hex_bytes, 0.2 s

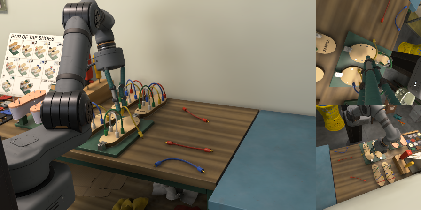R -160 508 1214, 16 93 -34, 63 -36 -69, 13. Base. Camera 598, -2 39 92, 100 6 0

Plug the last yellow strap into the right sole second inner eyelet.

7F46F38616A8841829FFF800800800
